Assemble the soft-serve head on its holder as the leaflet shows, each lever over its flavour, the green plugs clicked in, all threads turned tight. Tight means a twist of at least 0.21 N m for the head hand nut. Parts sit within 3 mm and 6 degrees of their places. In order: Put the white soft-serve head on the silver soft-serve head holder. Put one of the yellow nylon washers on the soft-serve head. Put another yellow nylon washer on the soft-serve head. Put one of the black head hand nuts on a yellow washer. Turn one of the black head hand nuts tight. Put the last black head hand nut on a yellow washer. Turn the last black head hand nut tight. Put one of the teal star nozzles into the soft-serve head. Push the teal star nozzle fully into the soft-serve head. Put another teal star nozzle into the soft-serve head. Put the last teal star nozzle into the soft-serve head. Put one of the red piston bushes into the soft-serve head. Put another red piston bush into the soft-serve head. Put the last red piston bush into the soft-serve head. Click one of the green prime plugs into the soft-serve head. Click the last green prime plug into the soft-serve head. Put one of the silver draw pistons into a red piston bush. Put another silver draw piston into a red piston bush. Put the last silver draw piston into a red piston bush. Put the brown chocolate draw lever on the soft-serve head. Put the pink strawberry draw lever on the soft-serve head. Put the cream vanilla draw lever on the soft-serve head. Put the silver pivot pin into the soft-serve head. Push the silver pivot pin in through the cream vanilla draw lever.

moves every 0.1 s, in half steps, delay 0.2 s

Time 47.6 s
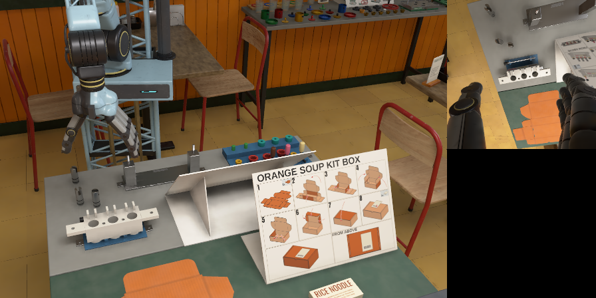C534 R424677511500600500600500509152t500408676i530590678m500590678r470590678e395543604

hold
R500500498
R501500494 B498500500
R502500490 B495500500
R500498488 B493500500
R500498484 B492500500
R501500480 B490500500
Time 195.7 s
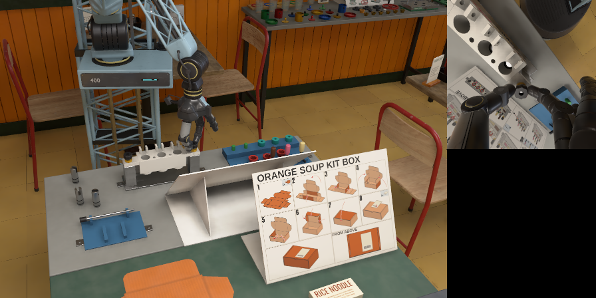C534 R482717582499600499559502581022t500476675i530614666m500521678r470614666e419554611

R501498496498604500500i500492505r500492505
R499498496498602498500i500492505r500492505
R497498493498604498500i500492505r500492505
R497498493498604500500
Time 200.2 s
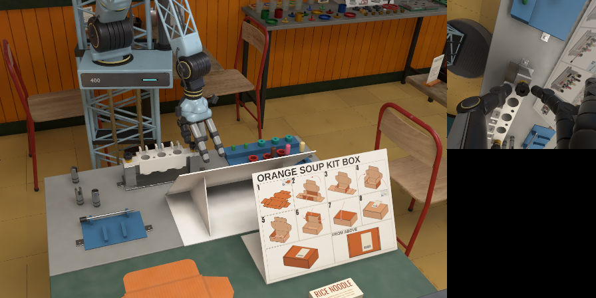C534 R482717582499600498575500434037t500469675i530623658m500530678r470622659e434550624

R498500500502398502500i500501499
R498500500502400502500
R498500500502400502500
R500500500502398500500
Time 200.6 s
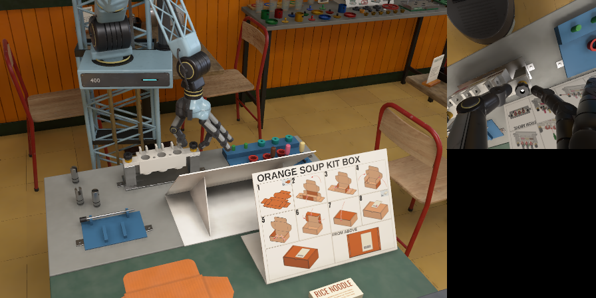C534 R482717582499600498600501506037t500469675i530623658m500530678r470624657e427552618

R500500500502398500500
R500500500502398500500
R500500500502398502500
R500500500500398502500
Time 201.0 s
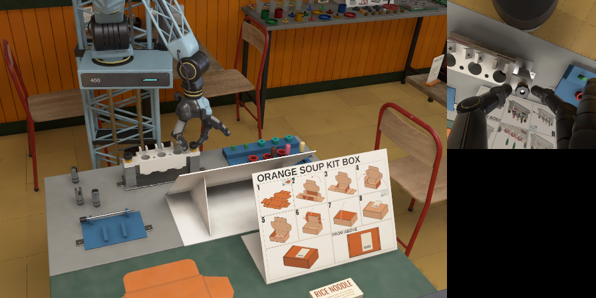C534 R482717582499600499567502574037t500469675i530623658m500530678r470624657e419554611

R500500500500400500500
R498500500502404500500m500499500
R498500500502410502500t500504500m500495500
R500500500502416502500
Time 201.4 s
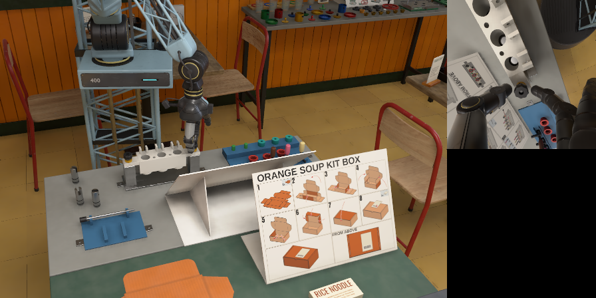C534 R482717582499600498497502600037t500469675i530623658m500530678r470624657e411558603

R502500502500438500500m500495500
R500500500500462500500t500504500m500495500
R500500502500482500500t500501500m500495500
Rt500499500m500495500
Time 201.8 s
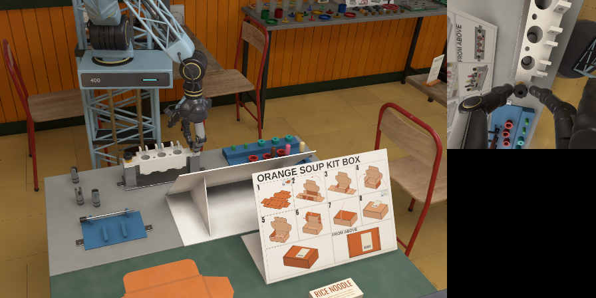C534 R482717582499600498446501584029t500472675i530623658m500524678r470624657e406561599

Rt500503500i500501499m500496499
R500500500t500512497i500498501m500484494r500497503
Rt500521492i500495504m500472487r500495505
R500500500500510500500t500523491i500492506m500468484r500492506
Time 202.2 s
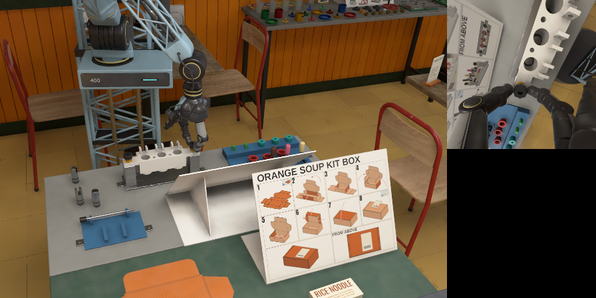C534 R482717582499600498442501581026t500472676i530623659m500521678r470624657e406562598

R500500502500524500500t500523491i500493505m500467484r500492506
R502500502500544498500i500496503r500492506
R502498500500560498500i500499501r500492505
R502498500500568500500r500492505
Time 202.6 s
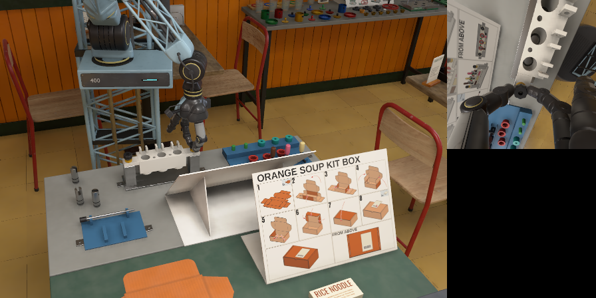C534 R482717582499600498452501588022t500474675i530609670m500520677r470616664e408560600

R502500500498572500500i500501499r500492505
R502498500498572498500r500492505
R500498498498570498500r500492504
R500500498498570500500i500497502r500492504
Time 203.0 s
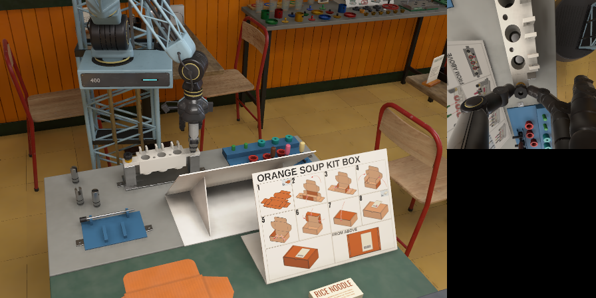C534 R482717582499600499502502600022t500475675i530608670m500520677r470606670e414557605

R500498498498572500500i500495503r500493504
R501498496498572498500
R501498496498570498500
R501498496498570500500
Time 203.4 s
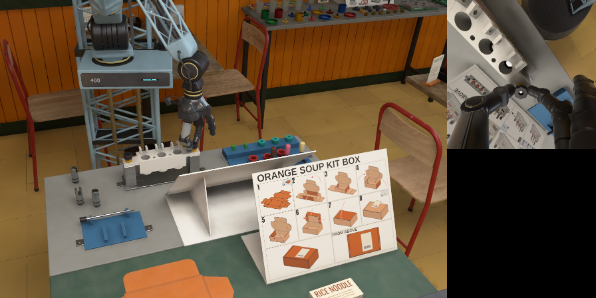C534 R482717582499600499552502585022t500475675i530605672m500520677r470597675e419554611

R499498496500570500500i500498501r500499500
R499498496498570500500
R499500496498572500500
R499498496498572500500t500520492i500498501
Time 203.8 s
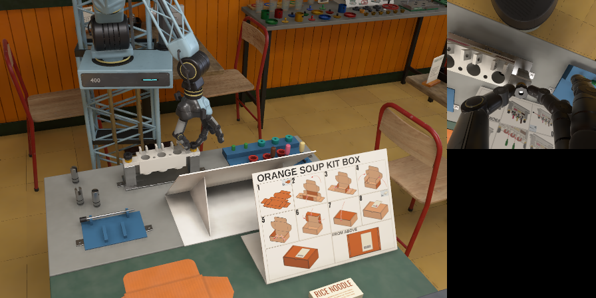C534 R483717582499600499588501548022t500476675i530603673m500521678r470595676e424553615

R497498493498570500500
R497500495498570500500
R495498495498572500500
R495498495500572500500i500498501
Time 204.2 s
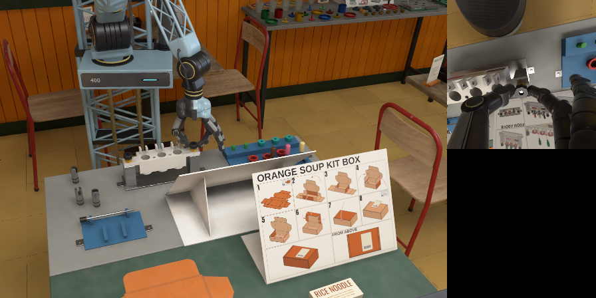C534 R483717583499600498600501497022t500476675i530601674m500521678r470595676e430551620

R495500495500572500500
R493500495500570500500
R493498495498570500500
R493500495498572500500
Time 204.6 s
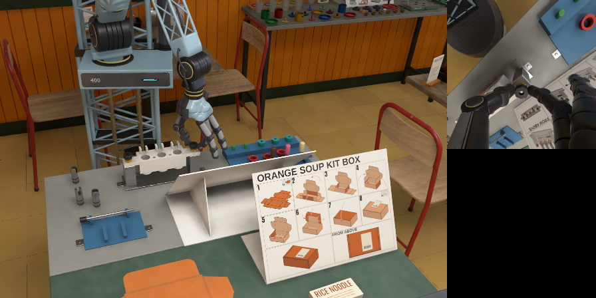C534 R483717582499600499585500447022t500476675i530599675m500521678r470595676e434551624

R492500497500572500500
R490500496500572500500
R490500498500572500500
R490500498500570500500
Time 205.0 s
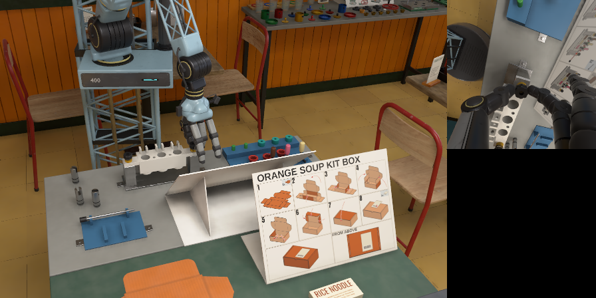C534 R484717582500600499546499411022t500476675i530599675m500521678r470595676e439550628

R490500498500570500500
R490500500500572500500
R490500500500572502500
R490500502500572502500
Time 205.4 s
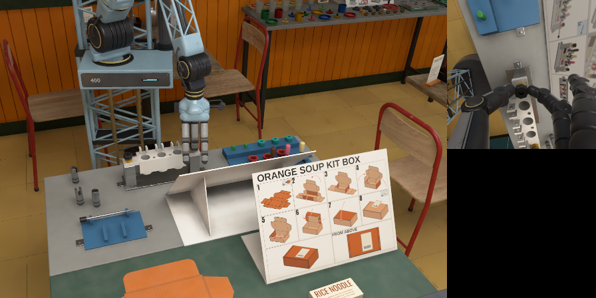C534 R484717582500600498496498400022t500476675i530599675m500521678r470595676e443550632

R490500502500572500500
R491500503500572500500
R491500505500568500500
R495500503500548500500
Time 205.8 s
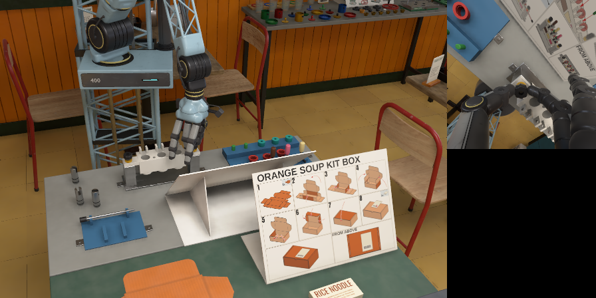C534 R483717581500600498446498416022t500476675i530599675m500521678r470595676e448551636

R496500501500524500500
R498500500500514500500
R500500500500498500500
R500500500500492500500
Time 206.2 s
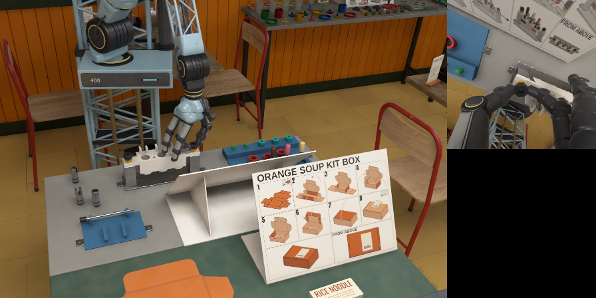C534 R483717582499600498424498436021t500476675i530599675m500520677r470595676e450551638

hold
hold
hold
R500500500500506500500
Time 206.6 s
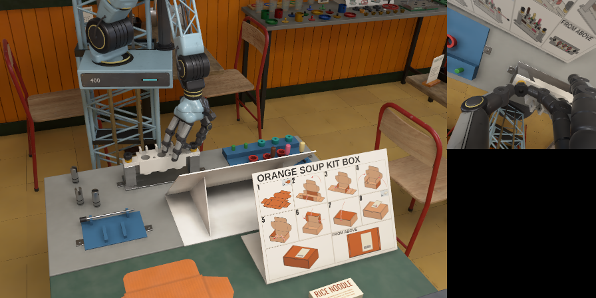C534 R483717582499600498425498433021t500476675i530599675m500520677r470595676e450551638

R500500500500512500500
R500500500500516500500
R500500500500514500500
R500500500500510500500
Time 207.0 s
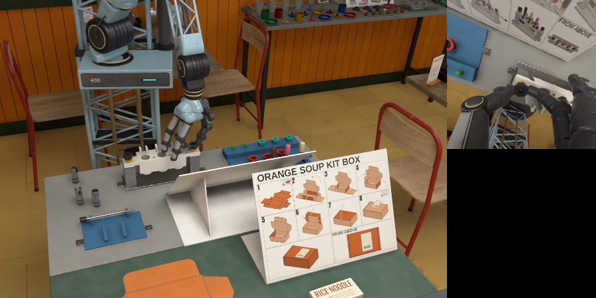C534 R483717582499600498421498438021t500476675i530599675m500520677r470595676e451551639

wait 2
Rt500516494i500499500m500474489
Rt500505498m500491497
Rt500499500i500501500m500500501
Ri500501500m500501500
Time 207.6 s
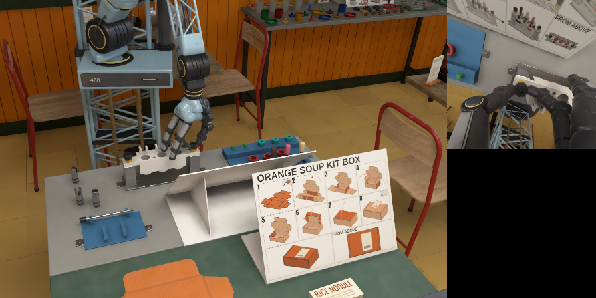C534 R483717582499600498419498441022t500475675i530598675m500521678r470595676e451551639

Rt500499500
Rm500500499
Rt500497500m500502500
Rt500494500i500508495m500506500r500510495
Rt500493500i500514491m500507500r500517491
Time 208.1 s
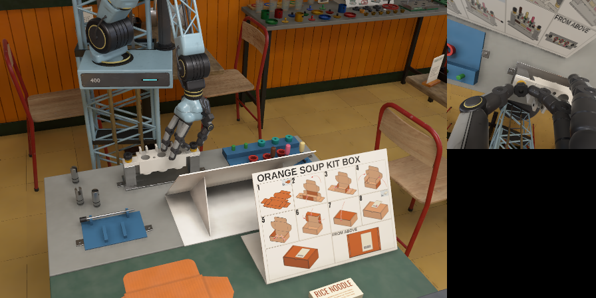C534 R483717582499600498419498442027t500473675i530599675m500523678r470595676e451551639

Rt500497500i500515491m500505500r500517490
R500496500i500515489m500502500r500516489
R500476500i500512490r500513490
R505456505i500510492m500499500r500512491
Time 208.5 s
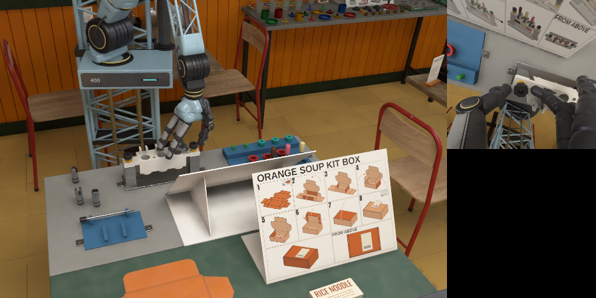C534 R483717582499600498419498442038t500468675i530615665m500529678r470613666e451551639

R529448521500496498500t500501500i500506495m500497499r500507495
R559458535502494500500t500505499i500498501m500491498r500499501
R580484547502492500500t500500501i500500499m500499500r500500499
R589508552502492500500t500500501i500501499m500502501r500501499
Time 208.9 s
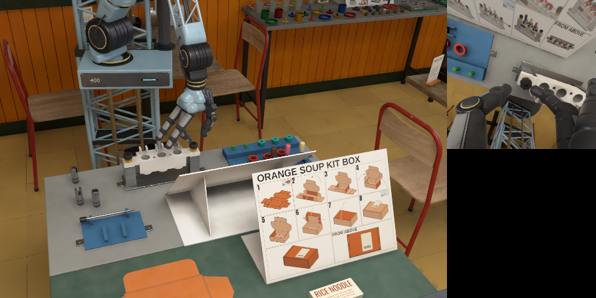C534 R489707586500600498420499440034t500469675i530623658m500526677r470624658e448547646

R591518553502492500500
R591518555502492500500
R591520555500492498500
R591520555500492498500m500501500
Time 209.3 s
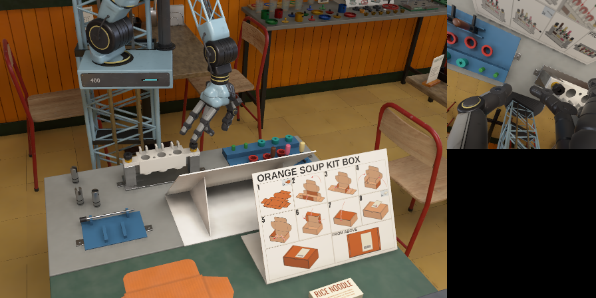C534 R508710597499600499424499436035t500469676i530625657m500528678r470625656e458551650

R591520555502492498500
R591518555502492498500
R589518554500492498500
R587524554500492498500
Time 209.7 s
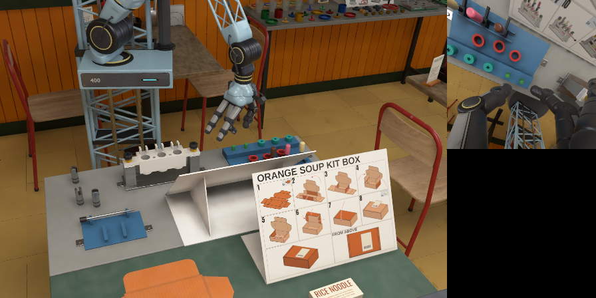C534 R528714609499600500428499431036t500469676i530624657m500528678r470625657e468556655

R576540546500492498500
R558556533500494498500
R531554519
R511542508
